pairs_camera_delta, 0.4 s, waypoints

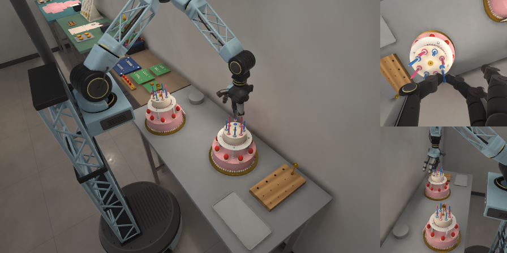R 224 -71 1186, 6 66 75, -19 -73 66, 2, tips 0 -13 175, 30 95 176, 0 12 177, -30 95 176. Camera 1075, -8 -72 -69

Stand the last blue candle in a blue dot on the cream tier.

position x=+1 y=+3 z=+1 grip=-2 thumb thumb_x=+0 thumb_y=+7 thumb_z=-3 index index_x=+0 index_y=+0 index_z=+0 middle middle_x=+0 middle_y=-11 middle_z=-5 ring ring_x=+0 ring_y=+0 ring_z=+0
